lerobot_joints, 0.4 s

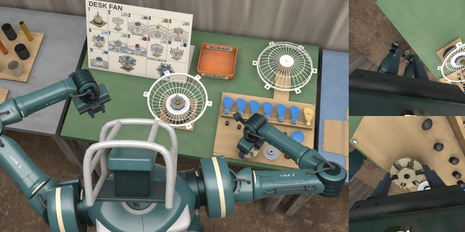R joints 98 99 -123 130 -107 72 -7, 266 -394 26, 0 0 -100, 66 -75 0, 76. L joints 117 37 -106 111 -70 84 -91, 407 125 228, 1 1 -100, 33 -94 0, 29. Torso joints 383. Base. Camera -296 -85 1574, 43 -3 -90, -15 -99 -4
{"right_j1.pos": 98.0, "right_j2.pos": 98.7, "right_j3.pos": -122.9, "right_j4.pos": 129.7, "right_j5.pos": -107.3, "right_j6.pos": 71.9, "right_j7.pos": -7.2, "right_grip.pos": 69, "left_j1.pos": 117.5, "left_j2.pos": 36.5, "left_j3.pos": -106.1, "left_j4.pos": 110.6, "left_j5.pos": -69.7, "left_j6.pos": 83.6, "left_j7.pos": -90.8, "left_grip.pos": 27, "t1.pos": 382.9, "forward.pos": 0.0, "left.pos": 0.0, "turn_left.pos": 0.0}

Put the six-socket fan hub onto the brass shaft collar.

{"right_j1.pos": 102.8, "right_j2.pos": 91.9, "right_j3.pos": -112.1, "right_j4.pos": 132.4, "right_j5.pos": -96.5, "right_j6.pos": 83.4, "right_j7.pos": -13.3, "right_grip.pos": 60, "left_j1.pos": 117.5, "left_j2.pos": 36.5, "left_j3.pos": -106.1, "left_j4.pos": 110.5, "left_j5.pos": -69.7, "left_j6.pos": 83.6, "left_j7.pos": -90.8, "left_grip.pos": 26, "t1.pos": 382.9, "forward.pos": 0.0, "left.pos": 0.0, "turn_left.pos": 0.0}
